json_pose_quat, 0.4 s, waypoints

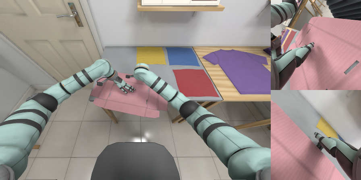R 603 -37 766, 0 0 -100, 98 -21 0, 0, tips 54 80 67, 19 67 88, 4 71 94. L 524 100 764, 14 13 -98, 20 97 16, 26, tips 47 -87 62, 23 -120 81, 3 -131 83. Base. Head 0 45. Camera 182 1 1280, 54 0 -84, 0 -100 0
{"right": {"position": [0.603, -0.037, 0.766], "rotation": [0.001, 0.777, 0.630, 0.001], "gripper": 0.000, "thumb": [0.054, 0.080, 0.067], "index": [0.019, 0.067, 0.088], "middle": [0.004, 0.071, 0.094]}, "left": {"position": [0.524, 0.100, 0.764], "rotation": [0.061, 0.108, 0.990, 0.073], "gripper": 0.026, "thumb": [0.047, -0.087, 0.062], "index": [0.023, -0.120, 0.081], "middle": [0.003, -0.131, 0.083]}, "base": [0.000, 0.000, 0.000], "head": [0.001, 0.787]}

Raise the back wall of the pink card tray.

{"left": {"position": [0.524, 0.100, 0.759], "rotation": [0.061, 0.108, 0.989, 0.080], "gripper": 0.024, "thumb": [0.047, -0.087, 0.063], "index": [0.023, -0.120, 0.082], "middle": [0.005, -0.127, 0.088]}}
